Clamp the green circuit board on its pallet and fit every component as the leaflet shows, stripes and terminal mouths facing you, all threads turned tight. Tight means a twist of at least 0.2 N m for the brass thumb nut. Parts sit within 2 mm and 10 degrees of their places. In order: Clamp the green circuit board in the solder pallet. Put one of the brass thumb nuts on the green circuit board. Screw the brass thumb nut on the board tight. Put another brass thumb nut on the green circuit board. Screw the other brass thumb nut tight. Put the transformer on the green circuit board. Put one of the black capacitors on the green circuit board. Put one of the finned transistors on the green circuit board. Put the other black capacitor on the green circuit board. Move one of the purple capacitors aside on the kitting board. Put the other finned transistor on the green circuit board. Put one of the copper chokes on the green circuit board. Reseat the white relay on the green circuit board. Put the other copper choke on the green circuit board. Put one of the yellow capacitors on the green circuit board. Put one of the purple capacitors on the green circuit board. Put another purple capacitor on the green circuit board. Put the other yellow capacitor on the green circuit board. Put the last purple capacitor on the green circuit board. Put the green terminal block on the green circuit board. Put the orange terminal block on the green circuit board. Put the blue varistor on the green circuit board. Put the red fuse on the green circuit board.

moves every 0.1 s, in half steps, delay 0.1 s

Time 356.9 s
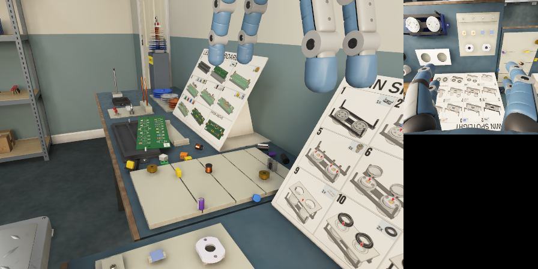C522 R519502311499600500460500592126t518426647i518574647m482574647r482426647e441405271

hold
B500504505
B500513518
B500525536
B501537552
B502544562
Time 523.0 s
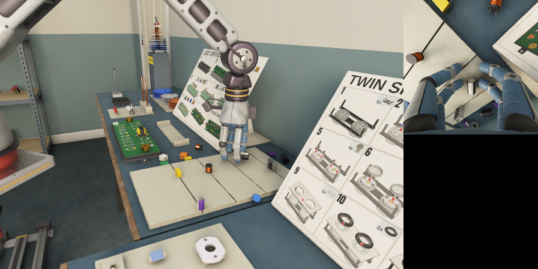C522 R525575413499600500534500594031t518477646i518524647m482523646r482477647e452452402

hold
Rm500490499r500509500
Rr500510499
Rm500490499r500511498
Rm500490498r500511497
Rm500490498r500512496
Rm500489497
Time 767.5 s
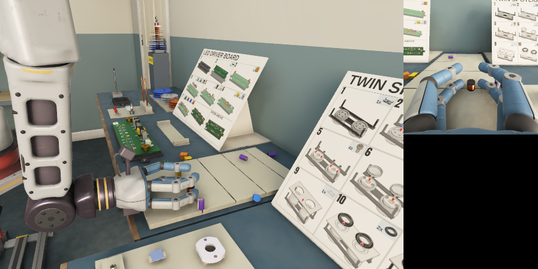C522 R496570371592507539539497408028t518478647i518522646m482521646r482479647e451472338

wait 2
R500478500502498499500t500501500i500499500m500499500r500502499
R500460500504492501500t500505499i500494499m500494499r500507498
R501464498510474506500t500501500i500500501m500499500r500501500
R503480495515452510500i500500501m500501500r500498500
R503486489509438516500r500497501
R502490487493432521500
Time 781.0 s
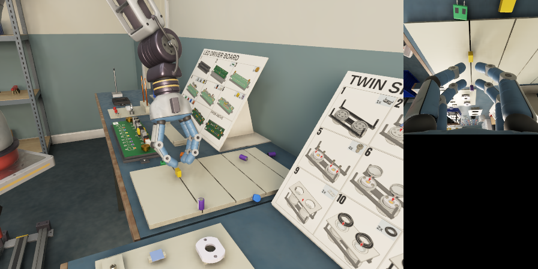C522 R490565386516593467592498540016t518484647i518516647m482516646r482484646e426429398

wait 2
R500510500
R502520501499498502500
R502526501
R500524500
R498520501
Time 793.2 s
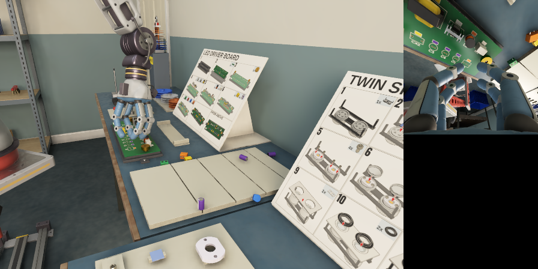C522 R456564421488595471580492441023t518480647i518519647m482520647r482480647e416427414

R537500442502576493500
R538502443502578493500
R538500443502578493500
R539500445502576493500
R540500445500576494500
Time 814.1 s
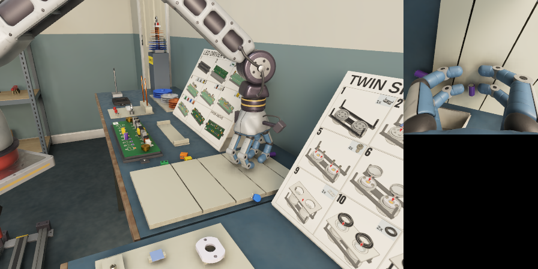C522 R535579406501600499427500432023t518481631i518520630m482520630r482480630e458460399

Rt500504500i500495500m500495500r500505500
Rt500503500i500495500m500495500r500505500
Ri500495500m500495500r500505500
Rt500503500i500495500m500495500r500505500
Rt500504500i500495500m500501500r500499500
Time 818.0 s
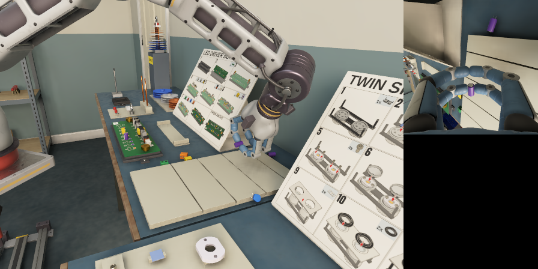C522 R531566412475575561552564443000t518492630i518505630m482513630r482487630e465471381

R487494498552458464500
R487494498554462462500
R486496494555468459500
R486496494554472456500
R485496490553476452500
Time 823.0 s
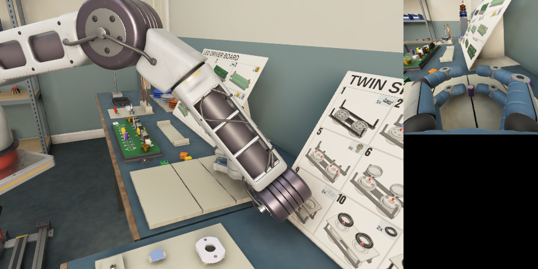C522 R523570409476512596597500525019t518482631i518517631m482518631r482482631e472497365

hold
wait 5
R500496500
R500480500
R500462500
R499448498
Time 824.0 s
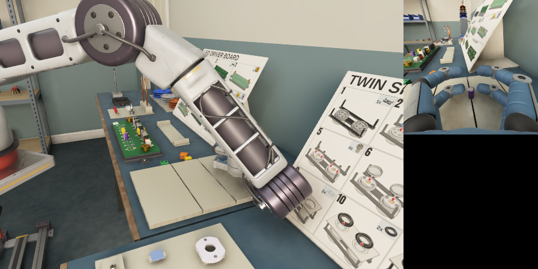C522 R523566409476512596597500525021t518482631i518519631m482519631r482482631e471494365

R501446496
R502470491
R503498489
R502508491
hold
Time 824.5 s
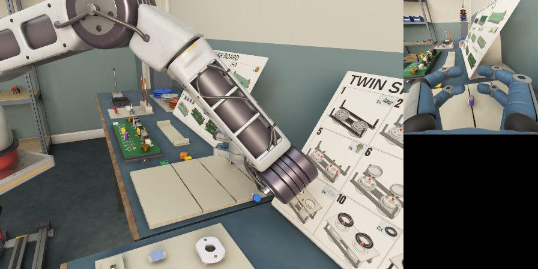C522 R523560407476512596597500525021t518482631i518519631m482519631r482482631e470490364

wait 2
Rt500494506i500506506m500506506r500494506
Rt500479514i500523515m500523515r500477515
Rt500459516i500542516m500543516r500457516
Rt500455509i500547508m500547508r500453508
Rt500468502i500532501m500532501r500468501
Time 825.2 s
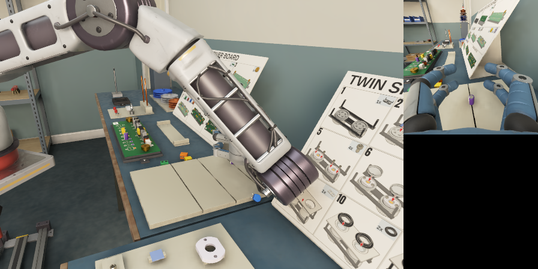C522 R523560407476512596597500525066t518459645i518541646m482541646r482459646e470490364

Rt500484498i500516498m500515498r500484498
Rm500505499r500495499
hold
R500500500498500501500t500505500i500498500m500498500r500502500
R501498498490498501500t500510500i500495500m500494500r500505500
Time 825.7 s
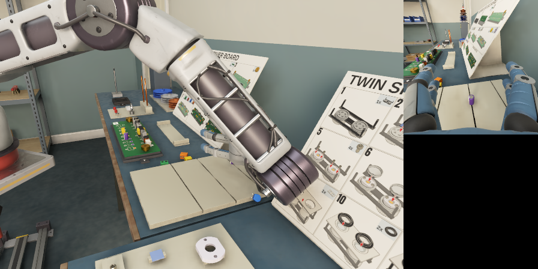C522 R523560407476512596597500525126t518426647i518574647m482574647r482426647e470490364

R502496493478494502500t500512500i500492500m500491500r500508500
R502494491465492502500t500510500i500490500m500491500r500510500
R501492489457492502500t500507500i500490500m500490500r500510500
R501488489451492502500t500505500i500490500m500490500r500510500
R502488491444492499500t500504500i500490500m500489500r500510500
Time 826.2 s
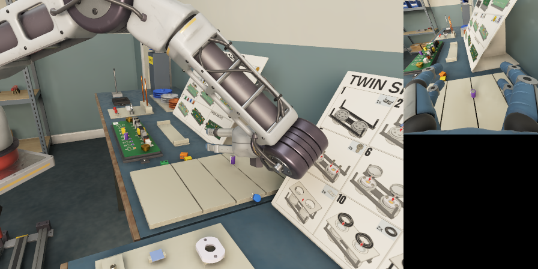C522 R523560405471533590596508528104t518442647i518562647m482561647r482439647e468482366

R502488493441494498500t500504500i500489500m500489500r500511500
R502488493441494496500t500505500i500489500m500489500r500511500
R501490498440494494500t500506500i500489500m500489500r500511500
R502490499439494490500t500507500i500489500m500489500r500511500
R502490499440492488500t500508500i500489500m500489500r500511500
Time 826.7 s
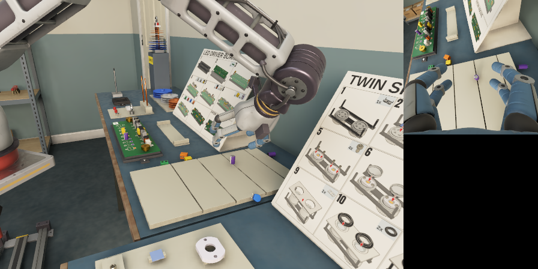C522 R524558402468577555594521526078t518450647i518544647m482543647r482456647e460463380

R501490502442492485500t500508500i500489500m500488500r500511500
R499492504443492481500t500508500i500488500m500488500r500512500
R500494506444490479500t500509500i500488500m500488500r500512500
R500496506447488475500t500510500i500488500m500489500r500512500
R498498507449484473500t500510500i500494500m500494500r500506500
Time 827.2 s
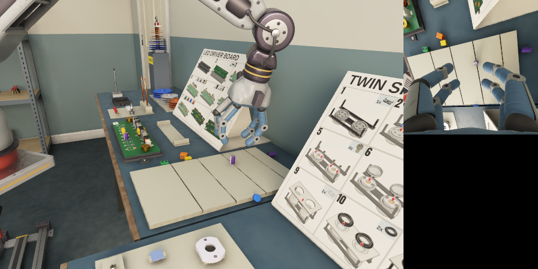C522 R524557401481598506596517524047t518464647i518527647m482526647r482473647e451450395

R496498507454482471500t500510500i500495500m500496500r500505500
R496502507461480472500t500511500
R497502505467480472500t500506500
R497508505474482476500t500502499i500497499m500498499r500502499
R497520503485488485500t500502500i500499500m500500499r500500499
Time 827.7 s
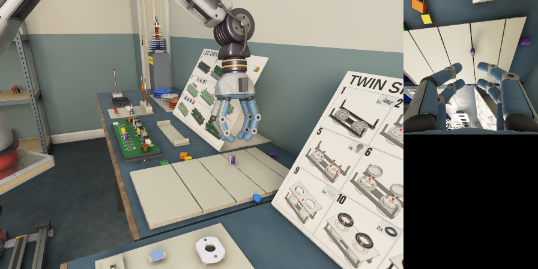C522 R524557402509595470593503536026t518478647i518520647m482520647r482480647e442442405

R498532501494494493500t500502500
R500534500i500501500r500499500
R500528500
R499516498
hold
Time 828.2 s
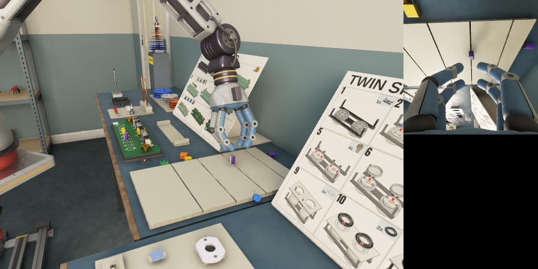C522 R524564402515593466592500540024t518480647i518520647m482520646r482480646e444445407

hold
hold
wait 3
R502510501500502500500
R502520501499504502500
R502526501499504502500
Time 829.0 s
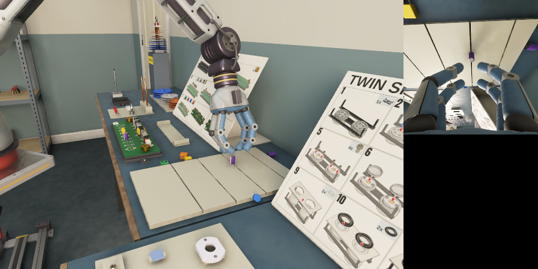C522 R524565402514593466592500539024t518480647i518520647m482520646r482480646e445445407

R500524500
R500520500
R500514500
R500508500
R500504500
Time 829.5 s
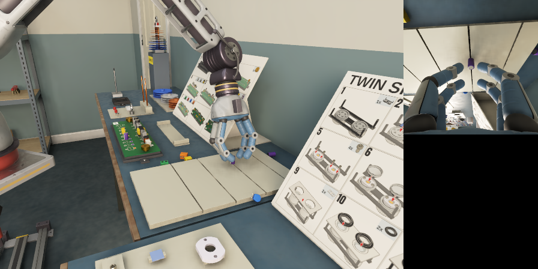C522 R524571402513593465593501537024t518480647i518520647m482520646r482480646e448449408

hold
R500502500
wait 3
Rt500504500i500496500m500498501r500503501
Rt500506500i500495500m500496501r500504501
Ri500495500m500496500r500505500
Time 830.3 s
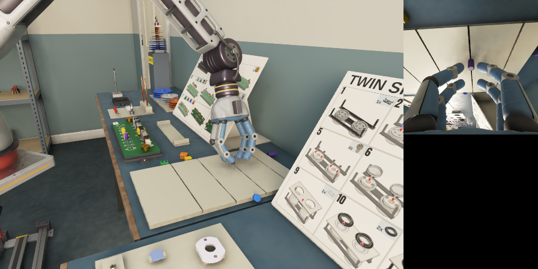C522 R524571402513593465593501537018t518483647i518517647m482519647r482482647e448449408

Rt500506500i500495500m500494500r500506500
Rt500505500i500495500m500494500r500506500
Rt500506500i500495500m500495500r500506500
Rt500500499i500499500m500494500r500506500
Rm500494499r500506499
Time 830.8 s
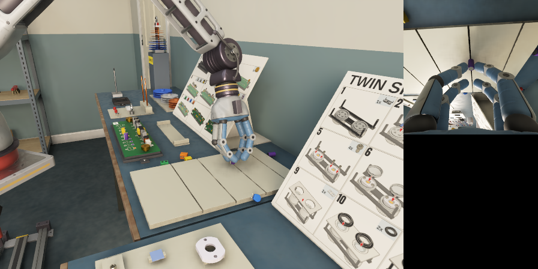C522 R524571402513593465593501537010t518488648i518514648m482511647r482490647e448449408

Rm500494500r500506500
Rt500502499i500497498m500499499r500502499
Rt500507498i500489496m500492496r500508496
Rt500513495i500481492m500485492r500516491
Rt500516493i500477489m500480489r500520489
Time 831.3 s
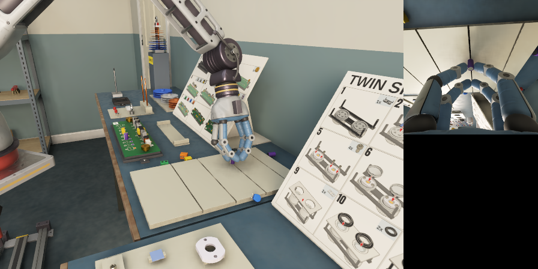C522 R524571402513593465593501537008t518488646i518512647m482506646r482495646e448449408

Ri500478490m500481490
R498486501
R496464501
R476450509
R444454522
R413468537
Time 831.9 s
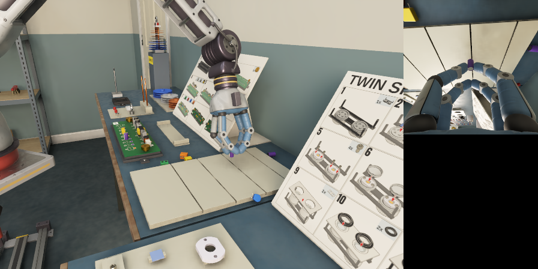C522 R521564403513593465593501537007t518489646i518512646m482506645r482495645e441442408

R396486544500498500500
R386496547
R385500547500498500500
R385500547
R385502547500498500500
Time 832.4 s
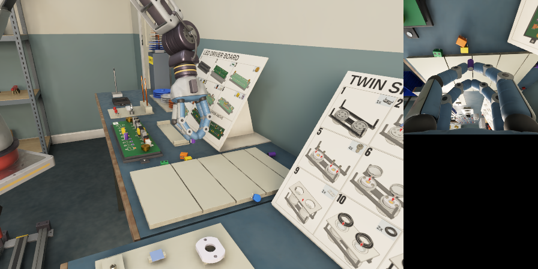C522 R495560413514593465592500539007t518489646i518512646m482506645r482495645e427432412

R385502549
R385500549501498502500
R390500546
R397500542
R412504535500500500500
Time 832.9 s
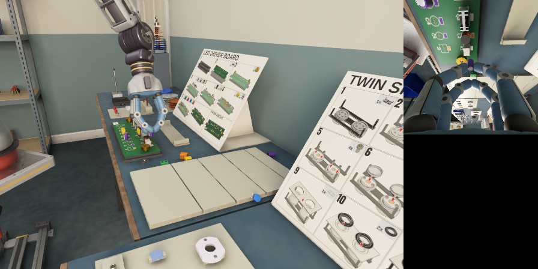C522 R462560426515592465591500541007t518489646i518512646m482506645r482495645e408424417

R427512529
R448520523
R471528515
R489526505
R498514501
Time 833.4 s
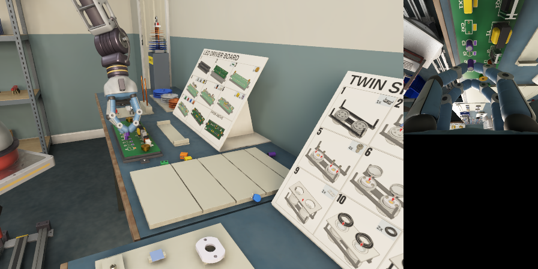C522 R448565432516592465591500541007t518489646i518512646m482506645r482495645e405425422

hold
hold
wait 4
R500502500
R502506499
R502508501
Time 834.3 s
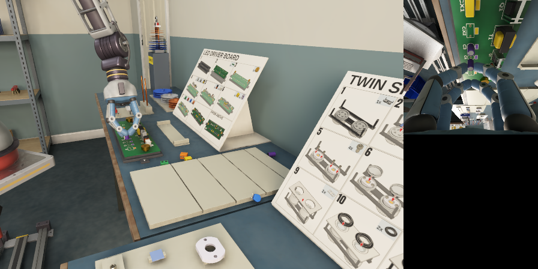C522 R448566432515592465591500540007t518489646i518512646m482506645r482495645e405425423

R501506502
R500506500
R500506500
R500506500
R500500500
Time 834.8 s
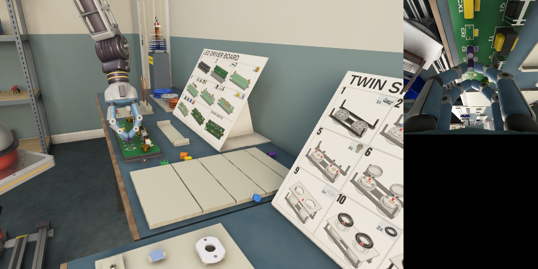C522 R448568432515592465591500540007t518489646i518512646m482506645r482495645e407426424

hold
hold
hold
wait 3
R500502500
R500504500
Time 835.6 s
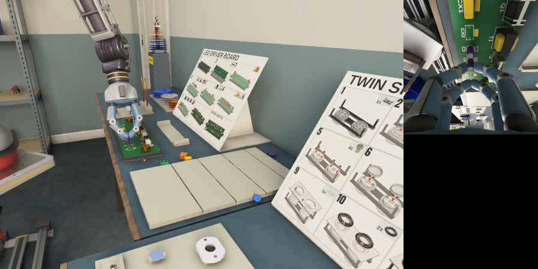C522 R448568432515592465591500540007t518489646i518512646m482506645r482495645e407426424

R500506500
R500506500
R500506500
R500504500
R500500500
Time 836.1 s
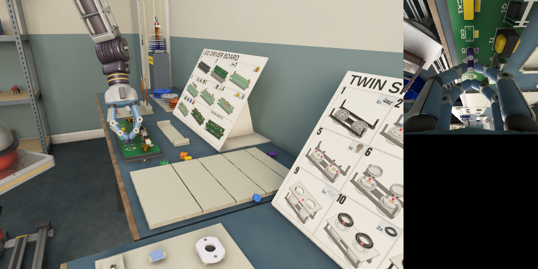C522 R448569432515592465591500541007t518489646i518512646m482506645r482495645e408426425

hold
hold
Ri500479491
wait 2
Rt500514493i500481491m500483491r500517491
Rt500506498i500491497m500492497r500508497
Rt500499500i500499500m500500501r500500501
Ri500501500m500501500r500499500
hold
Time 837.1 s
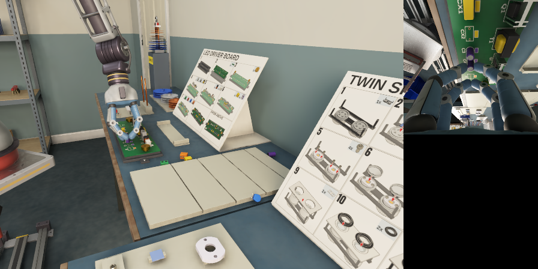C522 R448569432515592465591500540011t518487647i518514647m482508646r482494646e408426425

Rt500500499i500501500m500500499r500500499
Rt500498499i500502499m500501499r500499499
Rt500494500i500505500m500506500r500494500
Rt500494500m500509500r500490500
Rt500497501i500503500m500508501r500491501
Ri500501500r500494501
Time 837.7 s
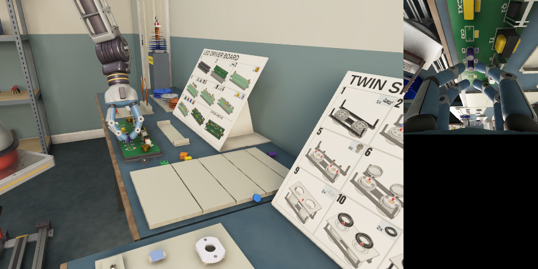C522 R448569432515592465591500541020t518482646i518518647m482513646r482489646e408426425

R500494500
R500488500t500501500i500499500r500498500
R500478500m500501500
R500472500
R500476500
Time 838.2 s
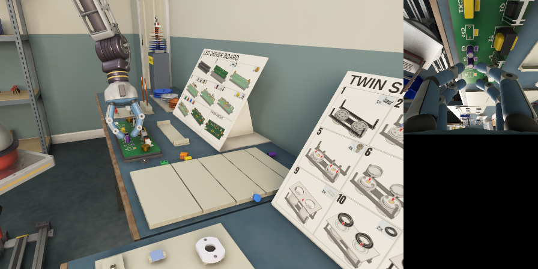C522 R448567432515592465591500541020t518482647i518518647m482517646r482482646e406425423

R500490500
hold
hold
R522500490t500498500i500502500m500502500r500498500
R549500476t500494500i500506500m500506500r500494500
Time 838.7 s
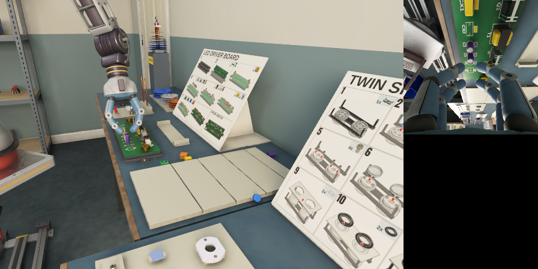C522 R449564432516592465591500541020t518482647i518518647m482518646r482482646e405424421

R576500462502502501500t500495500r500495500
R593500455
R607500447502504499500
R611500445502504499500
R607500447502504501500
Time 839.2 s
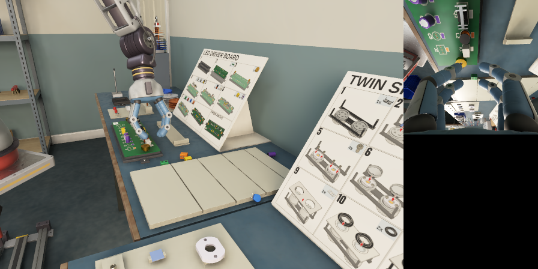C522 R474564420513593467593500538031t518477647i518524647m482524646r482477646e418428415

R597500454
R582504460502502499500
R566510469
R540520480
R518528491
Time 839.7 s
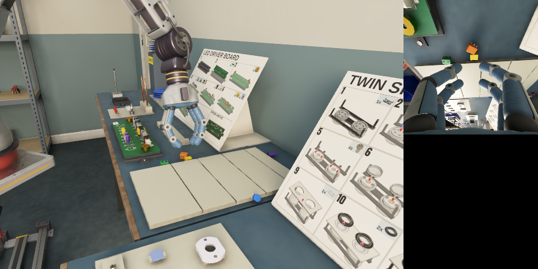C522 R494566411512594468593501536031t518477647i518524647m482524646r482477646e430434410

R506520498
hold
R500500500
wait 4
R500502500
R500508500
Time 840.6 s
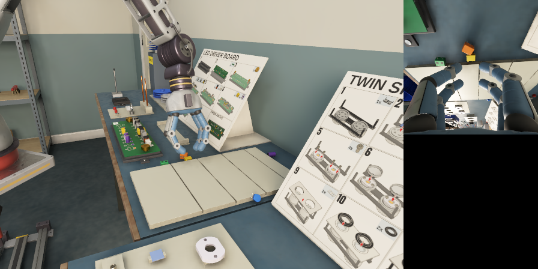C522 R495569410512594468593500536031t518477647i518524647m482524646r482477646e432435411

R500512500
R500512500
R500510500
R500510500
R500512500
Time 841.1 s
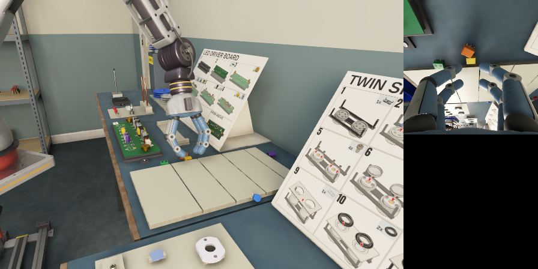C522 R495571410512594468593500536031t518477647i518524647m482524646r482477646e434437411

R500512500
R500512500
R500512500
R500512500
R500510500
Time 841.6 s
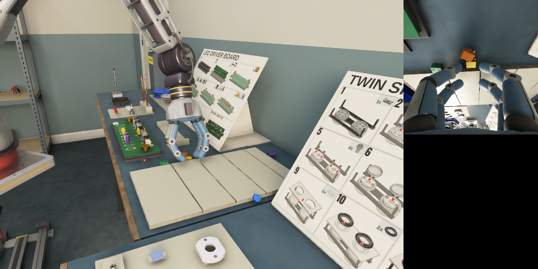C522 R495574410512594468593500536031t518477647i518524647m482524646r482477646e435438412

R500508500
R500500500
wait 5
Rt500501500i500499500
Rt500504500i500496500m500497500r500504500
Rt500507500i500493500m500493500r500507500
R500502500t500505500i500490500m500490500r500510500
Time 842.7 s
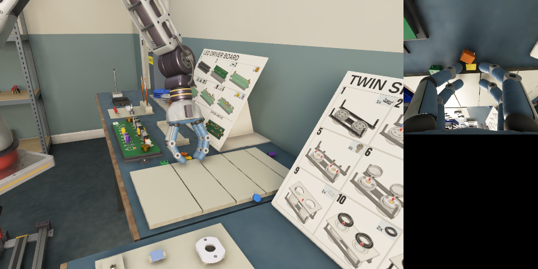C522 R495575410512594468593500536026t518479647i518522647m482522646r482479646e436439412

Rt500505500i500495500m500496500r500505500
Rt500505500i500495500m500495500r500505500
Rt500502499i500497499m500498499r500502499
Rt500504498i500491497m500493498r500507498
Rt500508496i500486494m500490495r500510495
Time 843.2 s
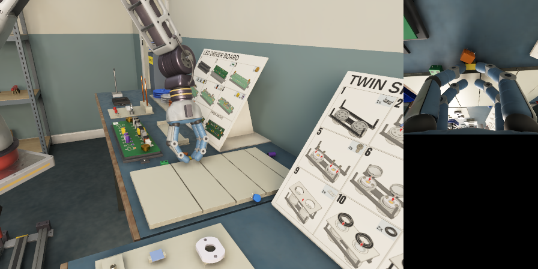C522 R495575410512594468593500536016t518484647i518517647m482514646r482487646e436439412

Rm500490496r500510496
R500500500i500488496m500494498r500506498
Rt500505498i500493498m500501501r500499501
Rt500504499i500494498m500503501r500498501
Ri500494498m500502501
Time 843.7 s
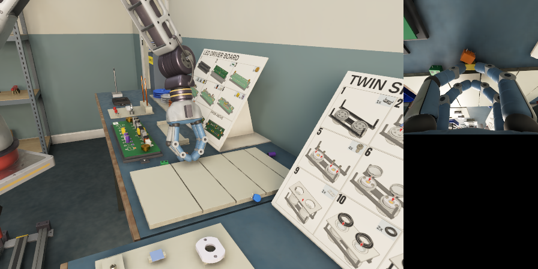C522 R495576410512594468593500536015t518484646i518515646m482508644r482493644e436439412

R499486498
R501466496
R504458476500498500500
R510466447500496500500
R511480430500496500500
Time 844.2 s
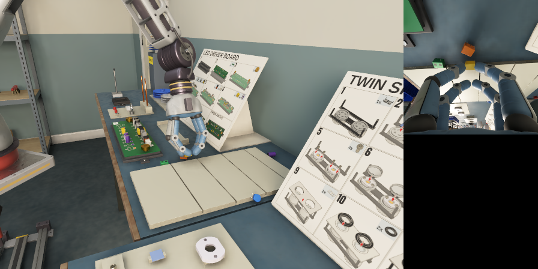C522 R495569407513594468593500537015t518484647i518515646m482510645r482492644e432435408

R511496435500496500500
R508508448500496500500
R507514460
R504512476
R501506489
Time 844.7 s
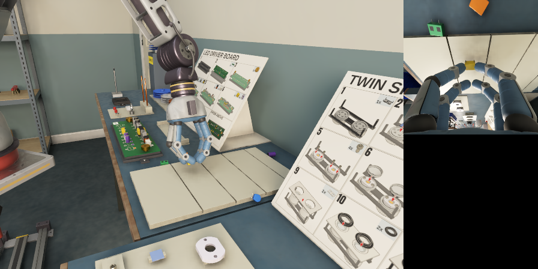C522 R498570393513594469592500540015t518484647i518515646m482510645r482492644e434435401

hold
hold
hold
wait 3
R501504502
R501510502
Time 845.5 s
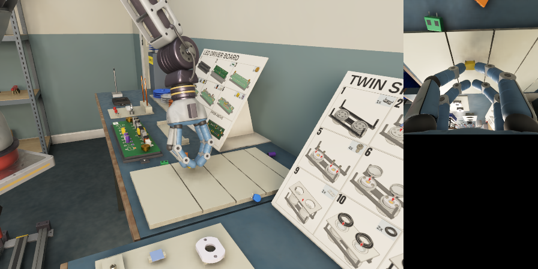C522 R498570392514594469592500540015t518484647i518515646m482510645r482492644e434435401

R501512502
R501510502
R501508502499498498500
R500508500
R500506500500500500500
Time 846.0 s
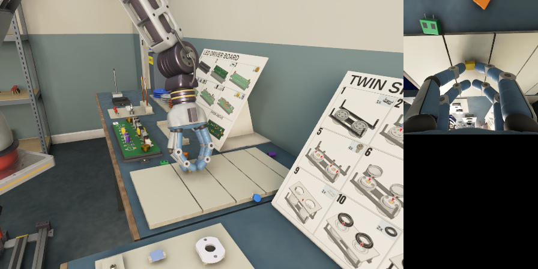C522 R498573393515594469591500541015t518484647i518515646m482510645r482492644e436436402

R500500500500500500500
Rt501506498i500493498m500499500r500501500
hold
hold
hold
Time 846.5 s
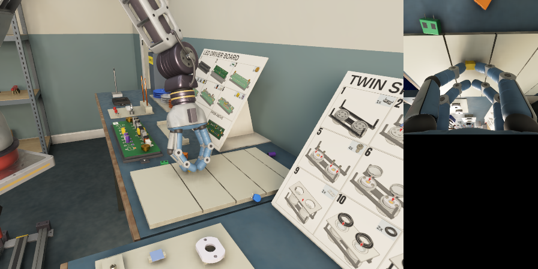C522 R498573392514594469591500541015t519484646i518515647m482509644r482493644e436436402

hold
Rt500505499r500499500
Rt500504499i500494498m500501500
Rt500502499i500497499
R502502499500502500500t500500499i500499500m500501500r500501500
Rt500499500i500501500r500500501
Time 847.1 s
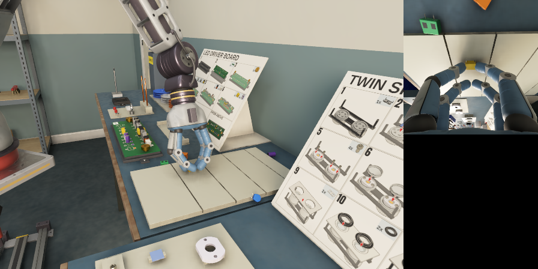C522 R498573393514594469591500541016t519484646i518516647m482510645r482492644e436436402

R500500500t500499500r500499500
Rt500499500i500502500m500501500r500498500
Rt500498500i500502500m500502500r500498500
Rt500494500i500506500m500507501r500493501
Rt500493500i500507500m500511501r500488501
Rm500510501r500488501
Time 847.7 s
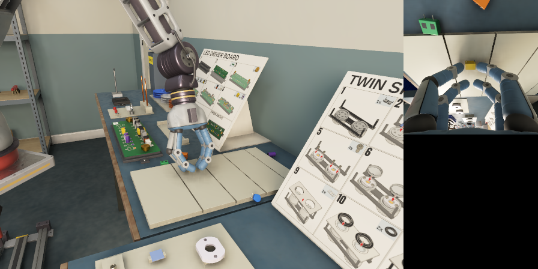C522 R498573393514594469592500540027t519478646i518521647m482516645r482486645e436436402

Rm500507501r500491501
Ri500501500m500504501
hold
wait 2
R500490500500504500500
R501476502501510498500
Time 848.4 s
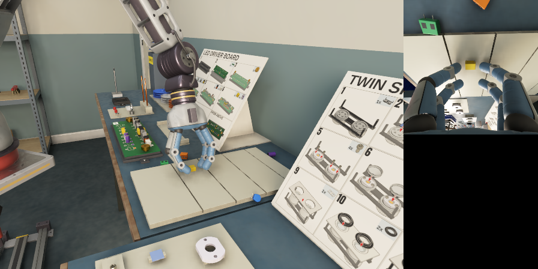C522 R498573393514594469592500540032t519475646i518524647m482523646r482477646e436436402

R503472503506526492500
R505480505512548484500t500501500
R508488506515564481500
R510490506517572481500
R511492503517576481500
